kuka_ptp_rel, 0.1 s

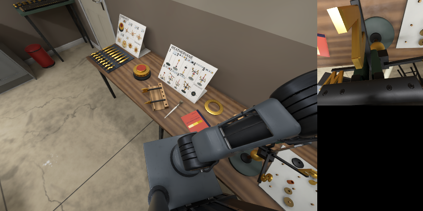R joints 93 21 109 0 50 141, 42 -426 241, 0 0 -100, -81 -59 0, 9. Torso joints 532. Base. Camera 8 151 786, 52 -12 -84, -22 -98 0

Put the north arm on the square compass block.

PTP_REL {A1 0.61, A2 0.68, A3 -0.78, A4 0.16, A5 0.33, A6 -1.68}
GRIP(0.0)
